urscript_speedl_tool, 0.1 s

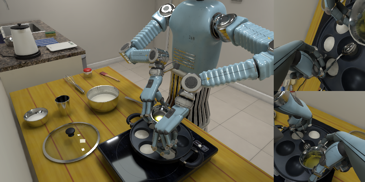R 99 521 679, 51 86 -2, -63 36 -69, 83, tips 16 35 127, 27 137 127, 7 132 127, -10 65 58, -22 62 51. L 123 546 508, 41 88 -24, 88 -31 36, 16, tips 16 -73 126, 26 -105 128, 7 -105 128, -9 -63 71, -21 -61 63. Camera 1458, 0 52 86, 100 0 0

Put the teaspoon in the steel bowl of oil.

speedl(in_tool([0.000, 0.000, 0.000, 0.00, 0.00, 0.00]), a=5) # right
rq_move(94) # right
set_thumb([0.000, 0.000, 0.000]) # right
set_index([0.000, 0.000, 0.000]) # right
set_middle([0.000, 0.000, 0.000]) # right
set_ring([0.000, 0.000, 0.000]) # right
set_little([0.000, 0.000, 0.000]) # right
speedl(in_tool([0.012, 0.000, 0.020, -0.04, 0.27, -0.30]), a=5) # left
rq_move(217) # left
set_thumb([0.000, 0.000, 0.000]) # left
set_index([0.000, 0.000, 0.000]) # left
set_middle([0.000, 0.000, 0.000]) # left
set_ring([0.000, 0.000, 0.000]) # left
set_little([0.000, 0.000, 0.000]) # left
